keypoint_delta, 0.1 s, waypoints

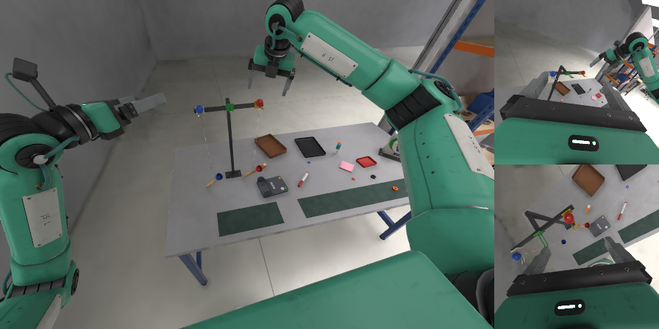R 68 235 607, -9 92 38, 98 15 -15, 110. L -237 178 390, 49 7 87, 85 -25 -46, 110. Camera 1599, 0 70 71, 100 0 0

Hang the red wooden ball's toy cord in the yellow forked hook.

R500493496500500499500500499 L499500500
